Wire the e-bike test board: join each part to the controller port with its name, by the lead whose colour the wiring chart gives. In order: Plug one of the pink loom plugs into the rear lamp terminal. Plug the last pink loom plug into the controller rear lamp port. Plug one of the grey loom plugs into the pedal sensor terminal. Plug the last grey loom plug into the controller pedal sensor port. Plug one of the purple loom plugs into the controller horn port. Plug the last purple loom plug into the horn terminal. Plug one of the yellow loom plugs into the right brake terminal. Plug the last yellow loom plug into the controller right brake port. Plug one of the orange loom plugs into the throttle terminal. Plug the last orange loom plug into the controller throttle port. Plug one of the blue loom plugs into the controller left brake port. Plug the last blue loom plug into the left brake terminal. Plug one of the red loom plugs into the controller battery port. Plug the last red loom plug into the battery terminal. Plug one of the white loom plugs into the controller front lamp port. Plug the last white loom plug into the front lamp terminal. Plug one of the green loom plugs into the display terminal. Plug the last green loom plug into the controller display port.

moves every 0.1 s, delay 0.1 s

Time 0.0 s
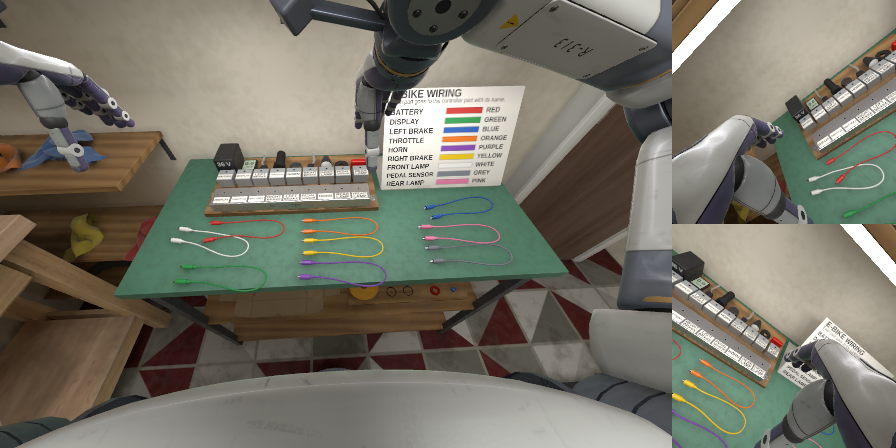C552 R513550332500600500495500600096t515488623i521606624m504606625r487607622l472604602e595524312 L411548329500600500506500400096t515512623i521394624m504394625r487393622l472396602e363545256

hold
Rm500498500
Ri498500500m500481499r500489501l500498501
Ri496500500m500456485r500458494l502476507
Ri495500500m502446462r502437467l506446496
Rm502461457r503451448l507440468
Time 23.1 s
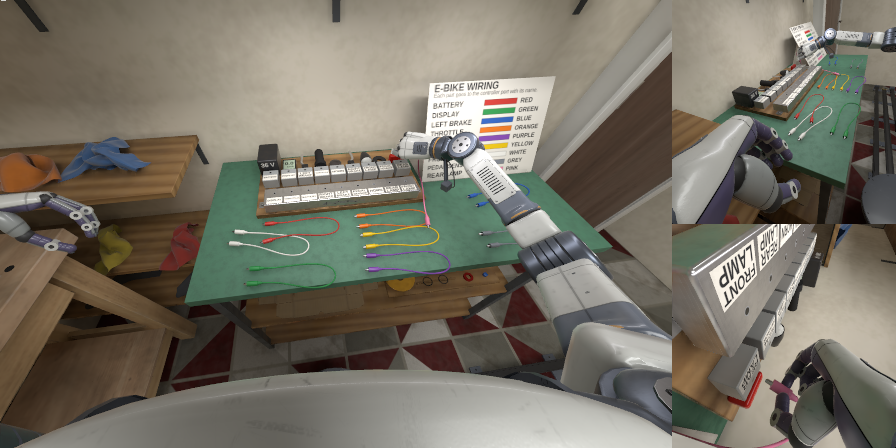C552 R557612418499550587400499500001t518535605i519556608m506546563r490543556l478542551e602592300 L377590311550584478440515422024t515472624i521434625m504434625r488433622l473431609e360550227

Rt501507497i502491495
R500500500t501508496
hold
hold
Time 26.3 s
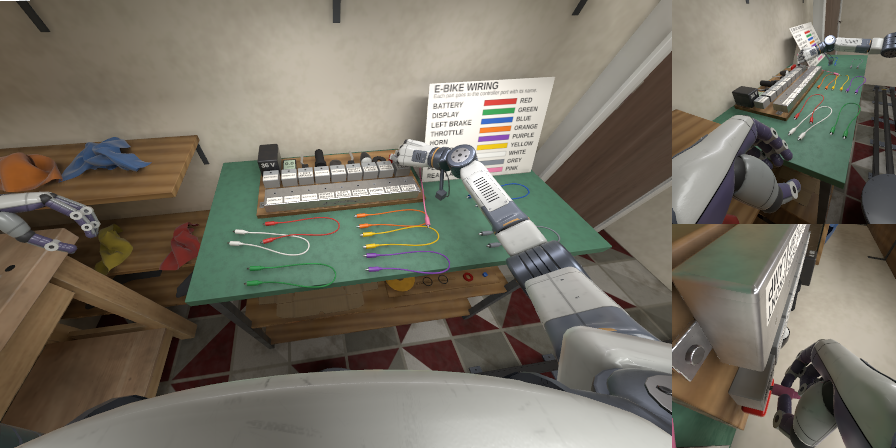C552 R557618418495548587401489500001t515535606i519556608m506546563r490543556l478542551e600598299 L377590311550584478440515422024t515472624i521434625m504434625r488433622l473431609e360550228

R501513497
R501514498
hold
R501510499
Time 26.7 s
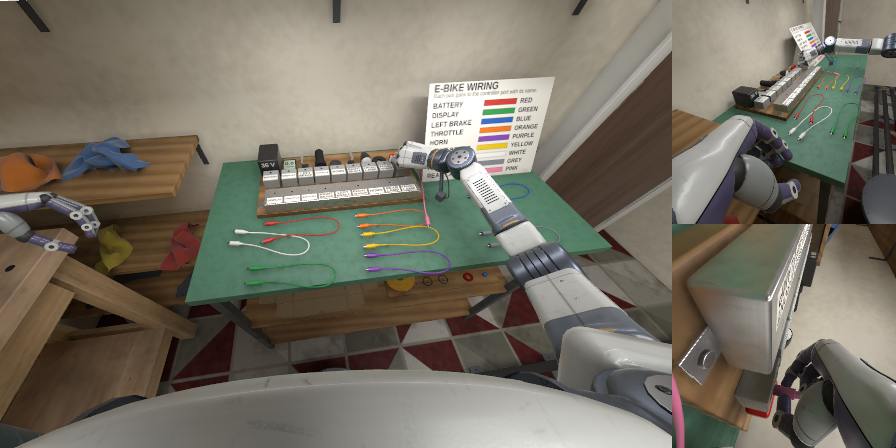C552 R557619418495549587401489500001t516535606i518557608m506546563r490543556l478542551e600598298 L377590311550584478440515422024t515472624i521434625m504434625r488433622l473431609e360550228

R501511499
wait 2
R501508499
R501506499
R501504499
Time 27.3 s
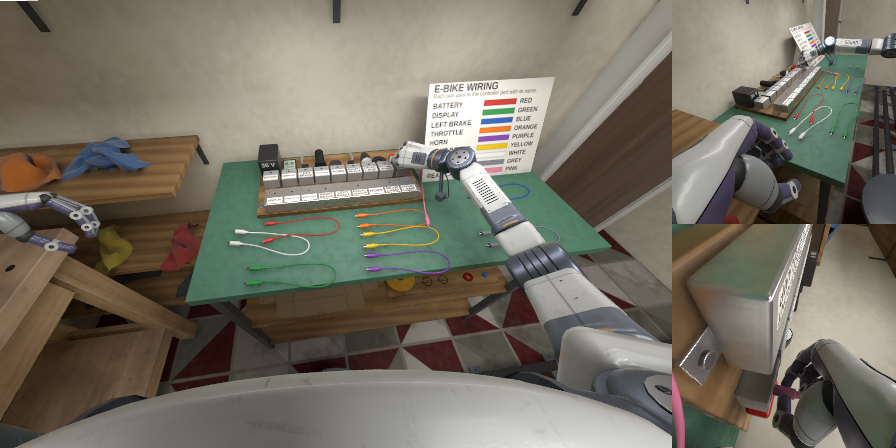C552 R557619418495549587401489500001t516535606i518556608m506546563r490543556l478542551e600598299 L377590311550584478440515422024t515472624i521434625m504434625r488433622l473431609e360550228

R501501499
R501499499
R501497499
hold
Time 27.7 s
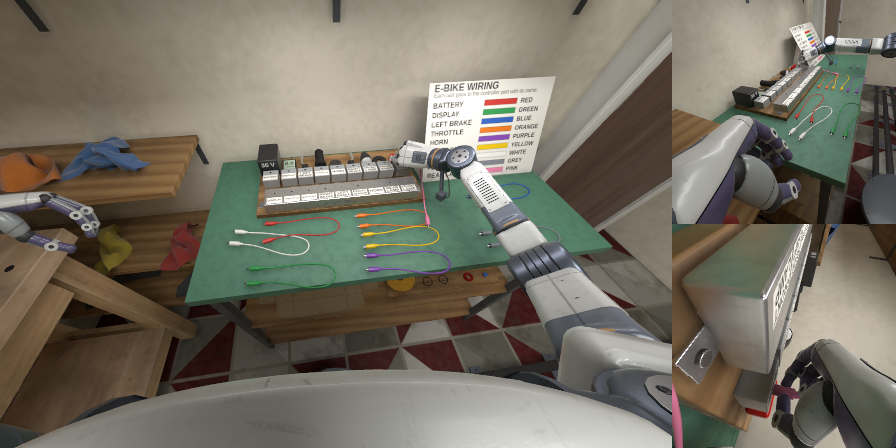C552 R557619417495550587401490500001t517535606i519556608m506546563r490543556l478542551e600597298 L377590311550584478440515421024t515472624i521434625m504434625r488433622l473431609e360550227

hold
hold
R500499499
hold
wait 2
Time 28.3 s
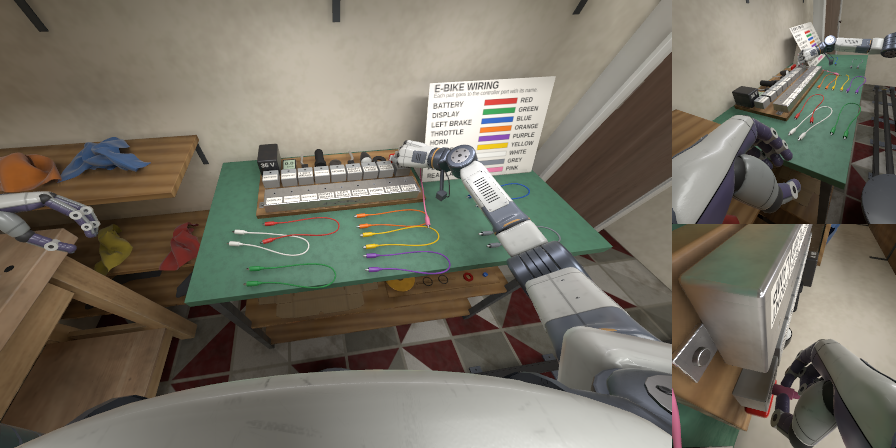C552 R557619417495550587401490500001t518535606i519556608m506546563r490543556l478542551e600598298 L377590311550584478440515421024t515472624i521434625m504434625r488433622l473431609e360550227

Rt503512494i502488492
Rt500502499i500498499
Rt500498500i499501500
Rt499496500i497503499
Rt500492500i499509499m500499502r500499501l500499501
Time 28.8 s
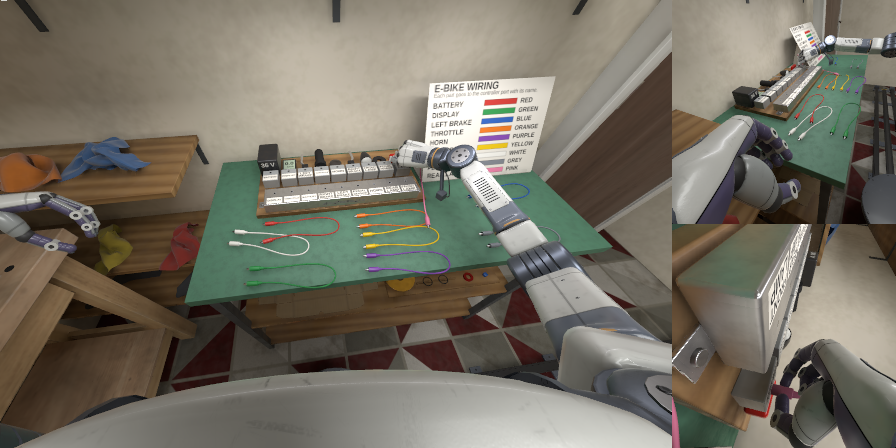C552 R557619417495550587401490500004t518533606i519558609m506546563r490543556l478542551e600598298 L377590311550584478440515421024t515472624i521434625m504434625r488433622l473431609e360550227

Rt499492501i498510499m500498506r500498504l500500503
Rt500497500i499507499m500498507l501499504
Ri499501500m500499507r500499507l501498506
R500498497i500499500m500500505
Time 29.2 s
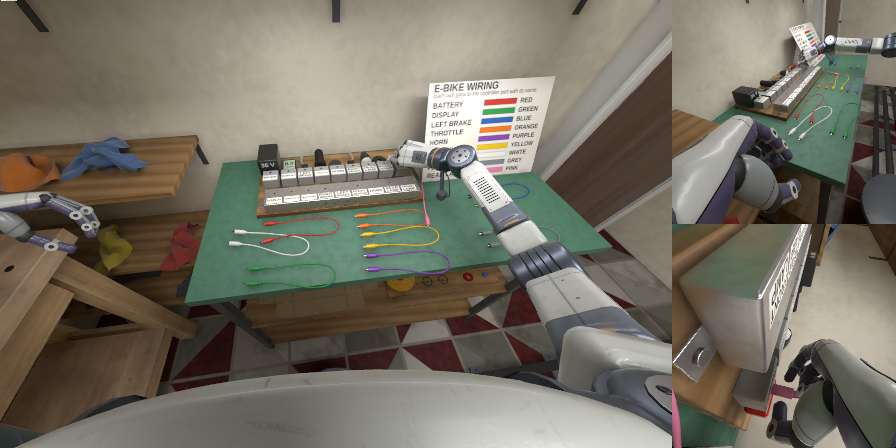C552 R557619417495550587401490500015t517526607i517568607m506543569r490541560l478541554e600597298 L377590311550584478440515421024t515472624i521434625m504434625r488433622l473431609e360550227

R501494487t500501500m500500504r500500504l500500502
R502484478498500500500r500500502l500500502
R503467475495500500500
R503454472490500500500
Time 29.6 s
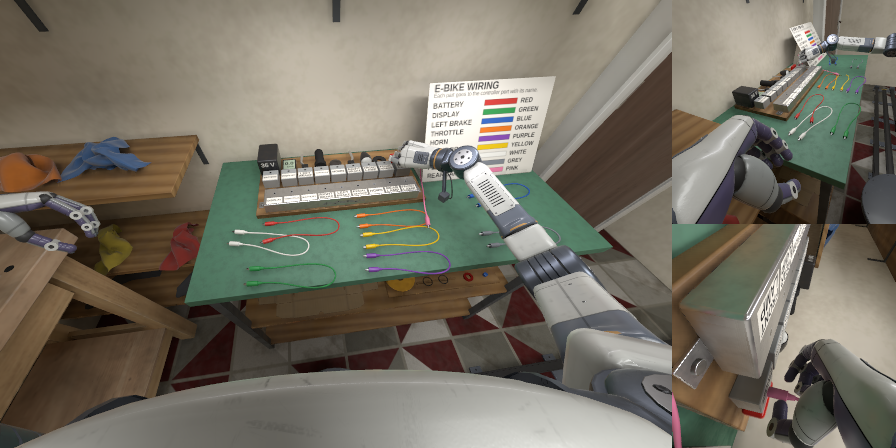C552 R557615412495551586401490500013t517527606i517567608m506543574r490540565l478540559e607595294 L377590311550584478440515421024t515472624i521434625m504434625r488433622l473431609e360550227

R504451463485499499500l501499501
R507459452480499499500
R511470441476499499500
R513481436473499499500e530470480
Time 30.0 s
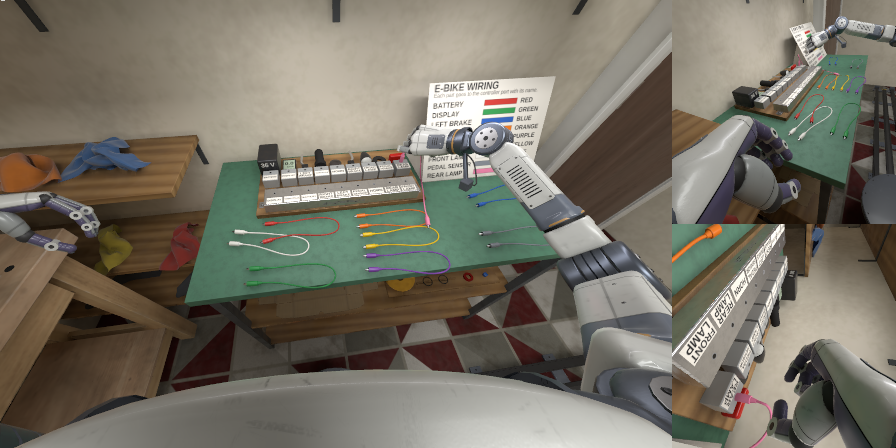C552 R559598396495567574400491502013t517528606i517567608m506543574r490540566l479539560e619584289 L377590311550584478440515421024t515472624i521434625m504434625r488433622l473431609e360550227

R514490436471499499500
R513498444470499499500
R511504456469499500500
R509509470469499500500
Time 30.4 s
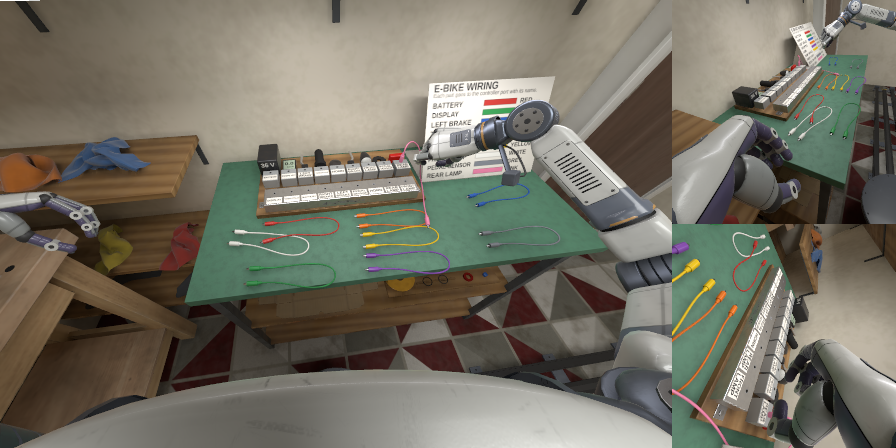C552 R565596372496590544400494504013t517528606i517567608m506543574r490540566l479539560e626576284 L377590311550584478440515421024t515472624i521434625m504434625r488433622l473431609e360550228

R507514483469499500500
R506519492469498499500
R506523498469498499500
R505527501470499499500
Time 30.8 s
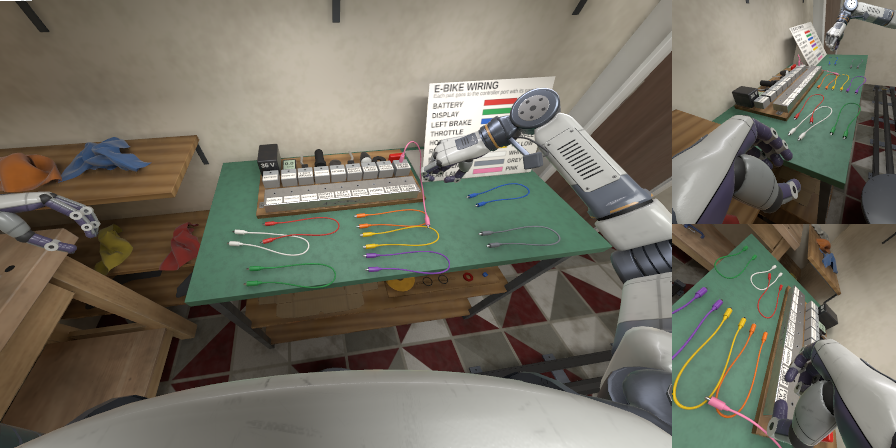C552 R568602364497600505400497504013t517528606i517567608m506543574r490540566l479539560e620576292 L377590311550584478440515422024t515472624i521434625m504434625r488433622l473431609e360550228

R505533501473499499500
R504536500478499499500
R503535500484499499500
R501528500490500499500
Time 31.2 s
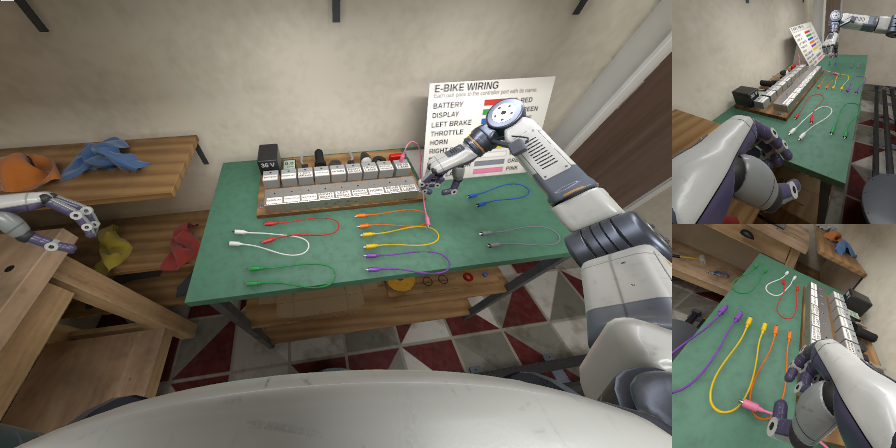C552 R570614362498596472400499504013t517528606i517567608m506543574r490540566l479539560e611579301 L377590311550584478440515422024t515472624i521434625m504434625r488433622l473431609e360550227

R500516500
hold
hold
hold
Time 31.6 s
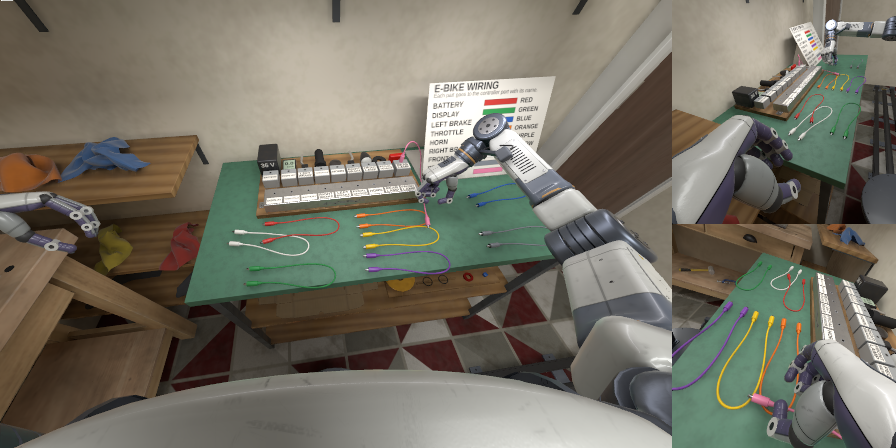C552 R570620362498594466400500504013t517528606i517567608m506543574r490540566l479539560e609580302 L377590311550584478440515422024t515472624i521434625m504434625r488433622l473431609e360550227

R500504497
R500510493
R499517490e508505490
R499521490
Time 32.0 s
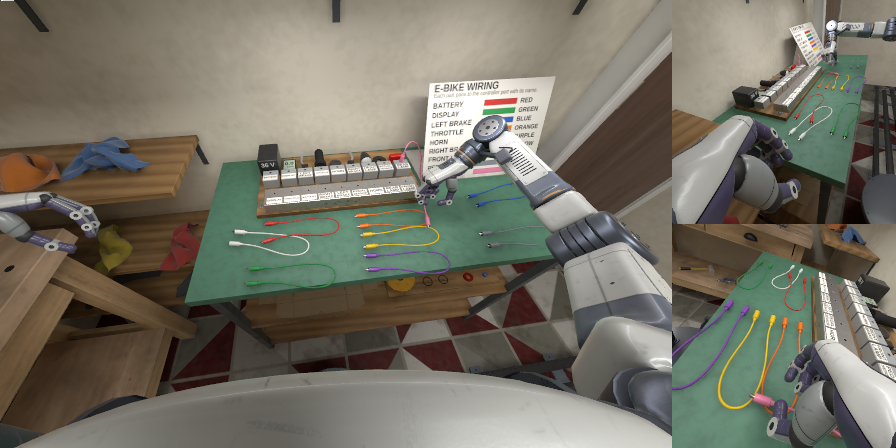C552 R570622360499594466400500504013t517528606i517567608m506543574r490540566l479539560e610581300 L377590311550584478440515421024t515472624i521434625m504434625r488433622l473431609e360550227

R500524493
R500525497
R500523500
R499519501
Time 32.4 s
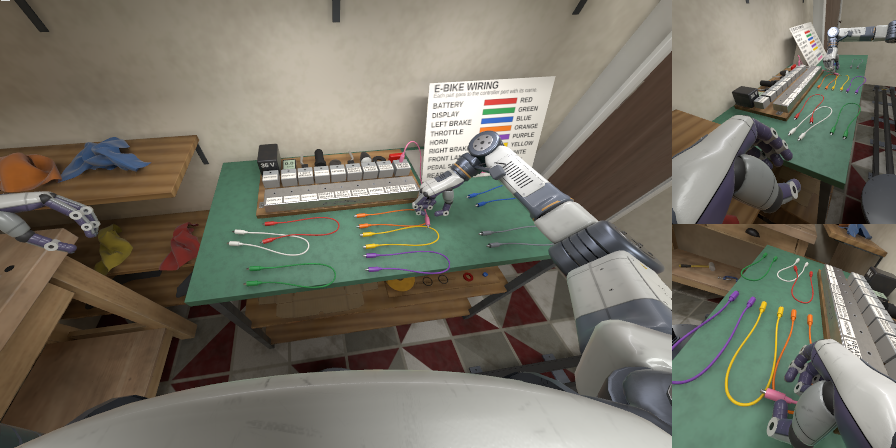C552 R569631358499594466400500504013t517528606i517567608m506543574r490540566l479539560e610584298 L377589311550584478440515421024t515472624i521434625m504434625r488433622l473431609e360550227

R500514500
R500509499
R500505500
R500502500
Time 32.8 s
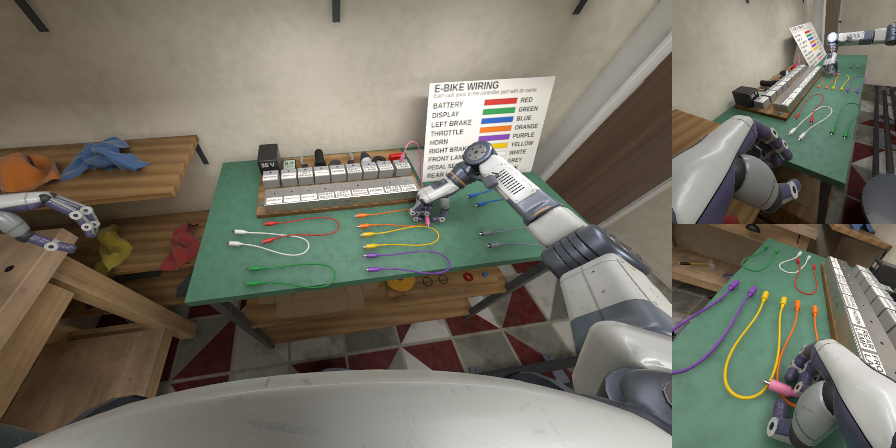C552 R569636358499594466400500504013t517528606i517567608m506543574r490540566l479539560e609586298 L377589311550584478440515422024t515472624i521434625m504434625r488433622l473431609e360550227

hold
Rm500501501
hold
hold
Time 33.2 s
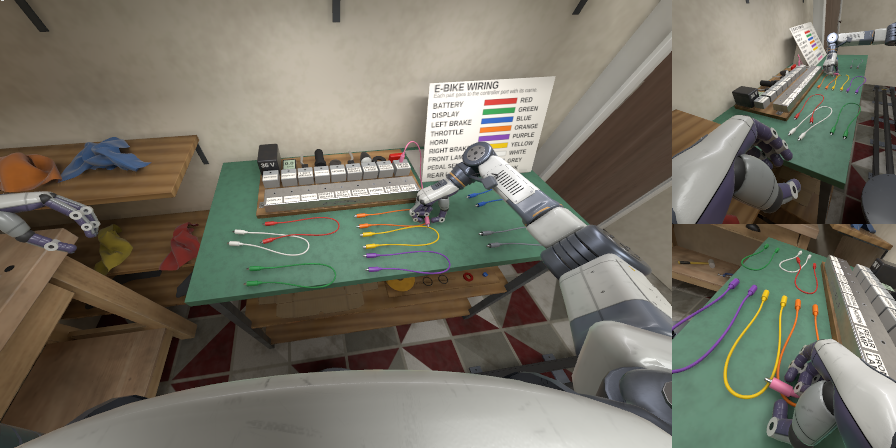C552 R569636358499594466400500504013t517528606i517567608m506543574r490540566l479539560e609586298 L377589311550584478440515421024t515472624i521434625m504434625r488433622l473431609e360550227

hold
hold
Rt500505500i501495500
hold
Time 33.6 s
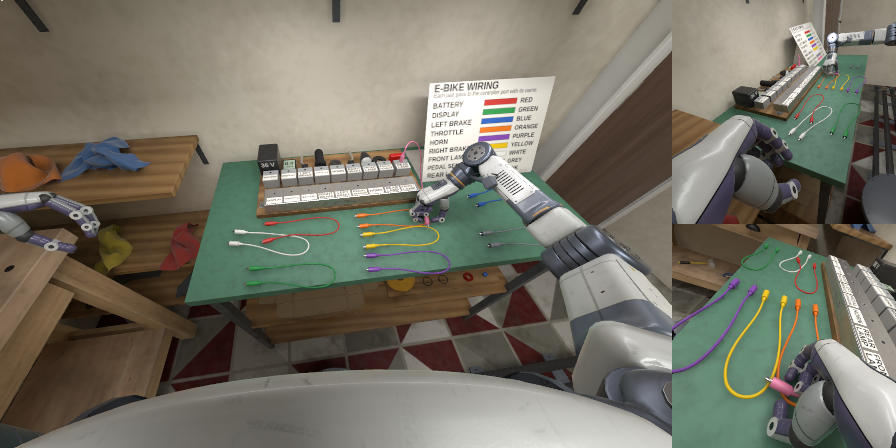C552 R570636358499594466400500504012t517528606i518566608m506544575r490540566l479539560e609586298 L377589311550584478440515422024t515472624i521434625m504434625r488433622l473431609e360550228

Ri500495500
Ri500495500
Ri501495500
Rt500502500i501495500
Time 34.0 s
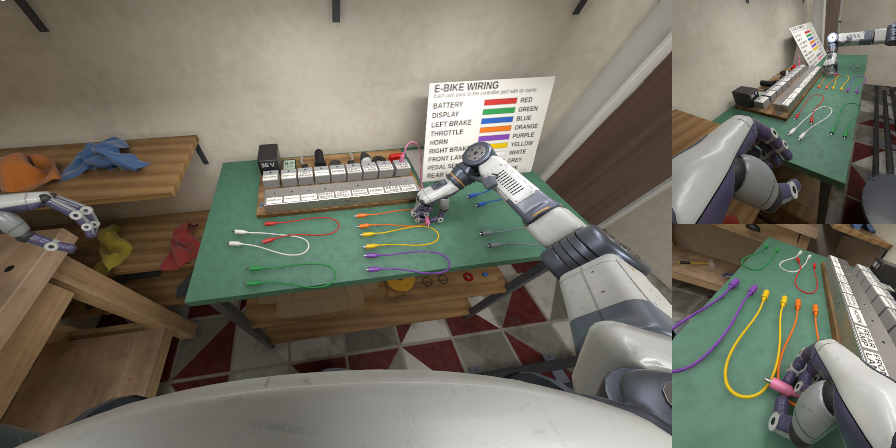C552 R570636358499594466400500504004t518533606i518559608m506544575r490540566l479539560e610586298 L377589311550584478440515422024t515472624i521434625m504434625r488433622l473431609e360550228

Rt500503500i501495500
Rt500504498i500496497m500500499l500500499
Rt501512494i502488493m500500497r500500498l500500498
Rt502519489i503482488r500500497l501500497
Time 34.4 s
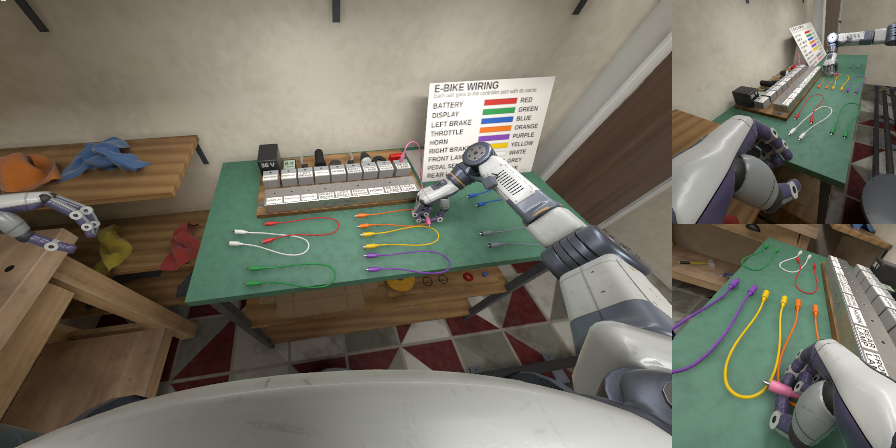C552 R569636358499594466400500504001t518534606i519556607m506544573r490540565l479539559e609586298 L377589311550584478440515422024t515472624i521434625m504434625r488433622l473431609e360550228

Rt502514492i503486492m500500497r500500497
Rt502513493m500500497r500500497l501501497
Rt502513494m500500497r500500497
Rt501511495i502489494m500500497r500500497l500500498
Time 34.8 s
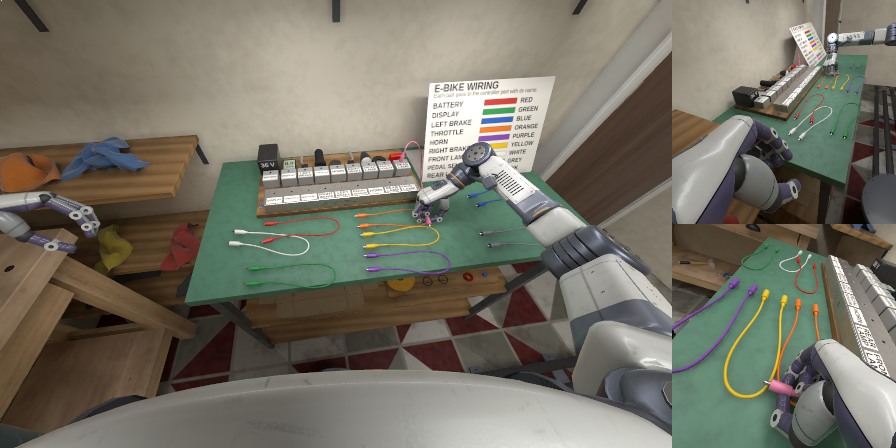C552 R569636358499594466400500504000t518535605i519556607m506544569r490540561l479540555e609586298 L377589311550584478440515422024t515472624i521434625m504434625r488433622l473431609e360550228

Rt501509497i502491496m500500497r500500497l500500498
Rt501509496m500500497l500500498
Rm500500497r500501497l500501498
Ri500490494m500500497l500501498
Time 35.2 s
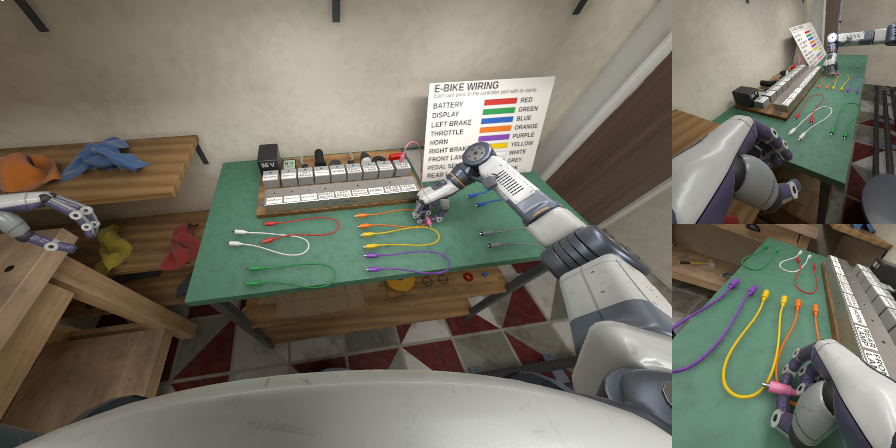C552 R569636358499594466400500504000t517535606i520556608m506544565r491540558l479540553e609586298 L377589311550584478440515422024t515472624i521434625m504434625r488433622l473431609e360550228

hold
Rm500501498r499501499l500501499
R500498500
R500491500
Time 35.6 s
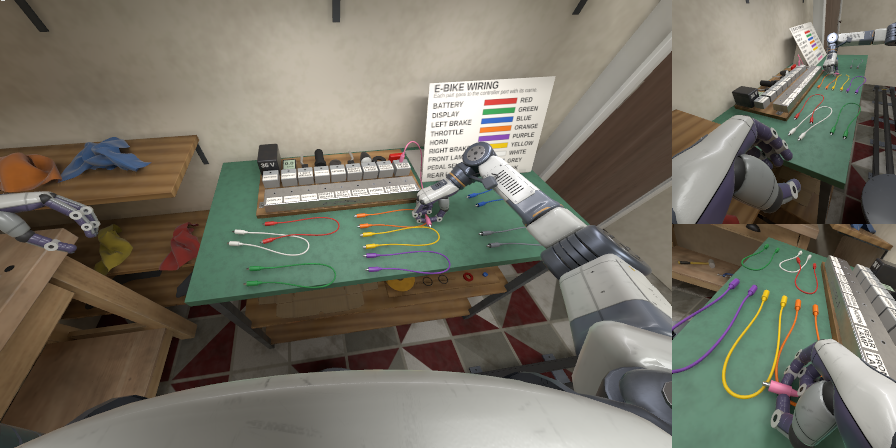C552 R569636358499594466400500504001t517535606i519556608m506545563r490542556l478541551e610586298 L377589311550584478440515421024t515472624i521434625m504434625r488433622l473431609e360550227

R499480501502500500500r500502499
R497466501508500499500
R495456502515499499500
R492452503522499499500
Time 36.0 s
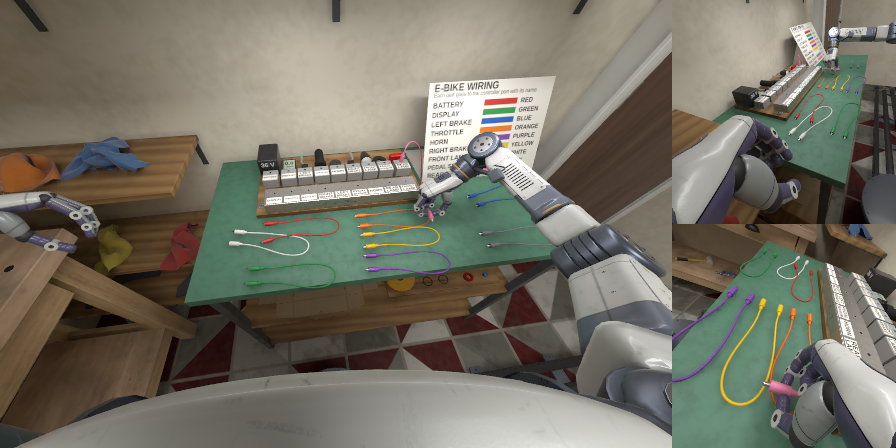C552 R568625359500597475400501504001t517535606i519556608m506545563r490543556l478541551e614583296 L377589311550584478440515421024t515472624i521434625m504434625r488433622l473431609e360550227

R489454504527499500500t502511495i502489494e525485479
R486460504529500500500
R485464505530500500500
R484470505530499500500t503512494i495489493
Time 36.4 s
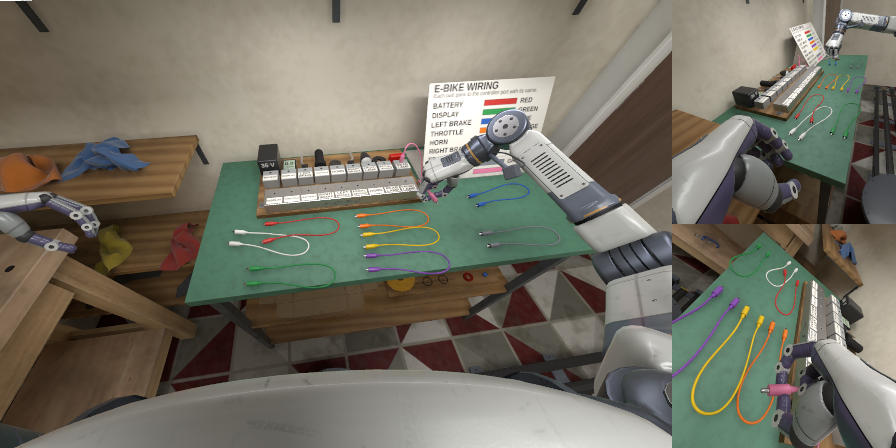C552 R564609362500599513400500503000t516535606i527554608m506545563r490543556l478541551e623578288 L377590311550584478440515421024t515472624i521434625m504434625r488433622l473431609e360550228

R483472507530499500500t504514493i495488492
R482475508530499499500t504513494l500501500
R482477509530499499500t504514493i502485491
R481479513530499500500t503516492i504484490
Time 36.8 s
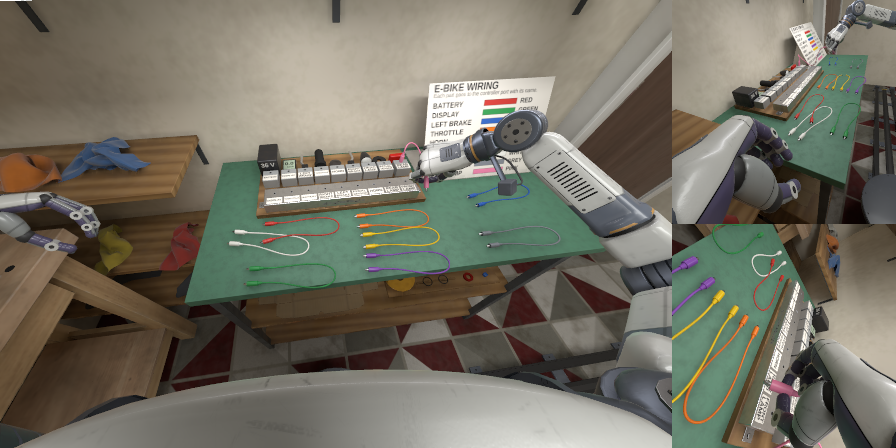C552 R557598367501586551400500502000t518535606i518556608m506545563r490543556l478542551e627577282 L377590311550584478440515421024t515472624i521434625m504434625r488433622l473431609e360550227

R480480519530499500500t503518490i504483488
R478484530530499500500t503516491i504484489
R476492540528499499500t503517491i504482488
R478508543523500500500t503518490i505481486
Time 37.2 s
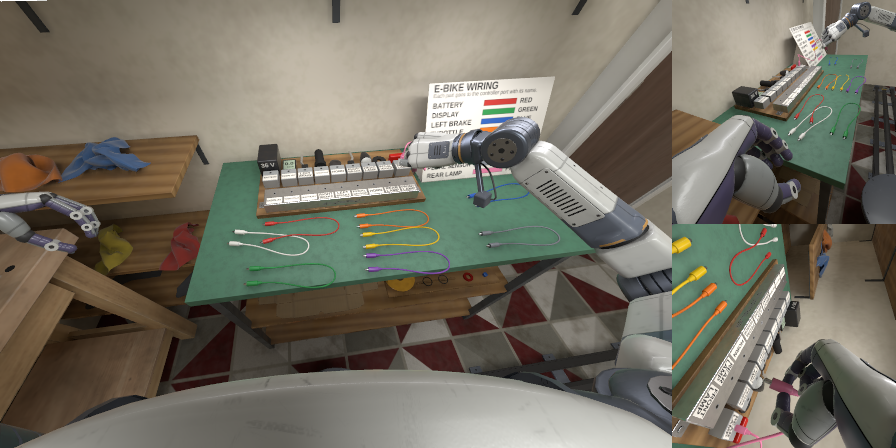C552 R548591378500561580400500500000t519540603i520551606m506545562r490543556l478542551e624582283 L377590311550584478440515422024t515472624i521434625m504434625r488433622l473431609e360550228

R483524540518500500500t501515491i503486490
R490541527512500500500i503485490
R495550515507500499500t502516491
R499546505504500500500t502516490i504484489
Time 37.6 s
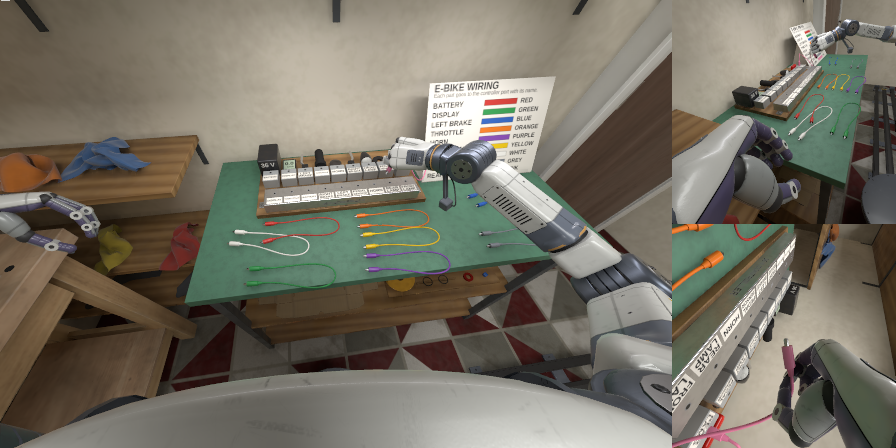C552 R544603390500545589400500500000t518541605i520550606m506545562r490543556l478542551e618591285 L377590311550584478440515422024t515472624i521434625m504434625r488433622l473431609e360550227

R500536502502500500500t502515491i503485490
R500519501t501511494i502489493m500500499l500500499
R500508500t501508496i502492495
hold
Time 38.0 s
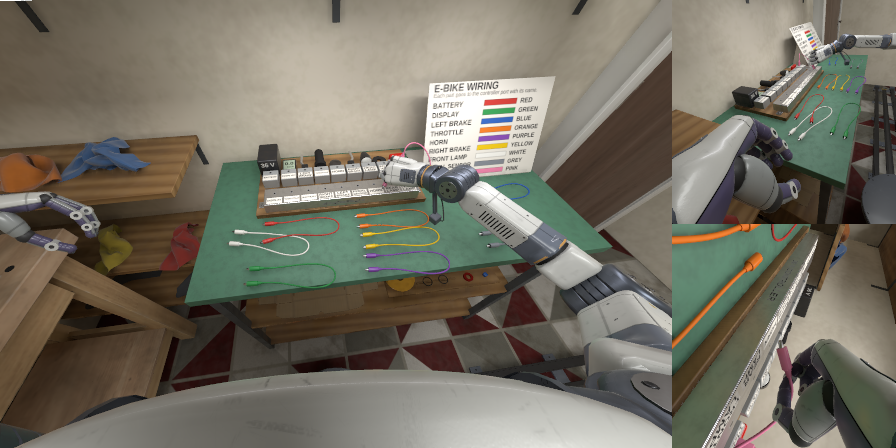C552 R543612391500543590400500500000t518541605i519550607m506545562r490543555l478542550e616594284 L377590311550584478440515422024t515472624i521434625m504434625r488433622l473431609e360550227

Rm500500501
R500500500
Rl501500501
hold
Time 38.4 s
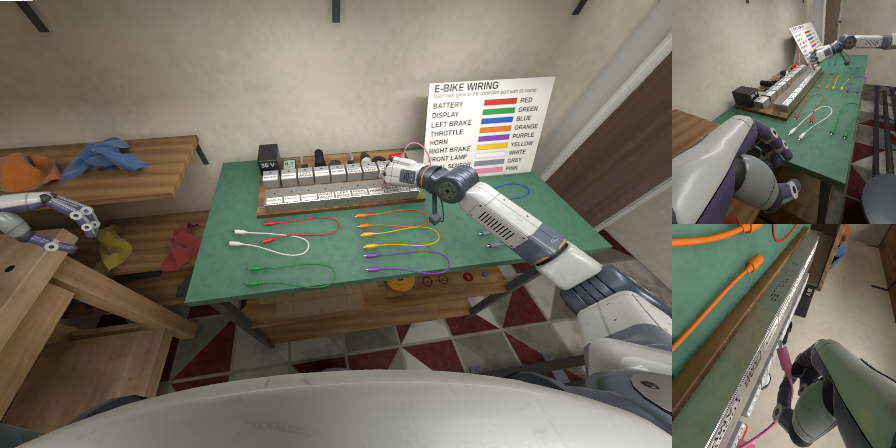C552 R543612391500544590400500500000t518541605i519550607m506545562r490543555l478542550e617594284 L377590311550584478440515421024t515472624i521434625m504434625r488433622l473431609e360550227

hold
hold
R500493500
R501487500
